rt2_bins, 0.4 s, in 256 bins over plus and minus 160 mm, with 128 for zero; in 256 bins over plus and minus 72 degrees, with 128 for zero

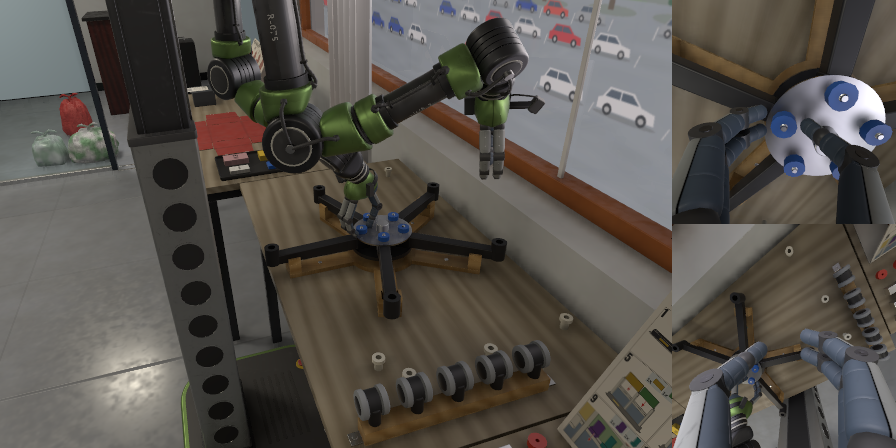R 448 -297 361, 11 1 -99, -50 -87 -6, 36, tips 0 -27 146, 12 26 147, -12 26 147. L 304 -1 96, 0 0 -100, 95 31 0, 36, tips 0 27 145, 12 -27 147, -12 -26 147. Base. Camera -85 -1026 740, 26 83 -50, 95 -32 -3

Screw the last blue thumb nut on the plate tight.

0 128 128 128 128 128 128 182 128 128 128 128 128 128 128 128 128 128 128 128 128 128 128 225 128 121 128 128 136 128 128 135 128 128 128 128
